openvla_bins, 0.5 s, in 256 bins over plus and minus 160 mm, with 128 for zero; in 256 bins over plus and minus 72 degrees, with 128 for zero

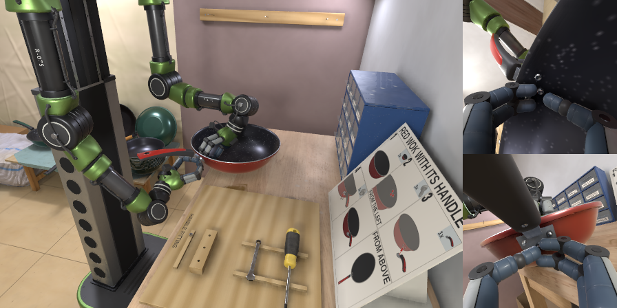R -107 22 998, 80 -53 28, 59 60 -54, 0, tips 0 -7 130, 12 8 131, -12 1 128. L -97 17 992, -69 66 -29, 12 51 85, 8, tips 0 13 129, 12 -12 130, -12 -12 130. Base. Camera 1439, 2 -87 -49

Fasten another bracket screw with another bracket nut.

128 128 128 128 128 128 0 128 128 128 128 128 128 128 128 128 127 129 128 128 128 128 0 128 124 128 128 132 128 128 131 128 128 128 128
